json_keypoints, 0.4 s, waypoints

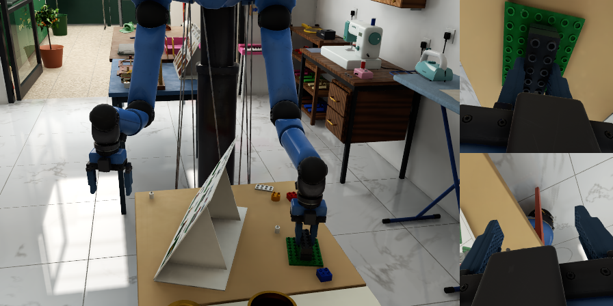R 588 -246 153, 0 0 -100, 0 -100 0, 94. L 628 325 46, -1 0 -100, 4 -100 0, 30. Base. Camera 1767 166 825, -91 -5 -41, -7 100 2
{"right": {"points": [587.5, -245.7, 273.5, 587.9, -188.5, 153.6, 587.8, -302.5, 153.4]}, "left": {"points": [628.7, 325.0, 166.3, 628.9, 300.0, 46.3, 627.0, 350.4, 46.4]}, "base": [0.0, 0.0, 0.000]}

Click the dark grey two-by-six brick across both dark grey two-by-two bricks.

{"right": {"points": [590.8, -244.1, 272.5, 590.8, -187.1, 152.5, 590.8, -301.1, 152.5]}, "left": {"points": [627.6, 325.0, 165.4, 627.9, 315.3, 45.4, 627.1, 335.3, 45.4]}, "base": [0.2, -0.1, 0.000]}
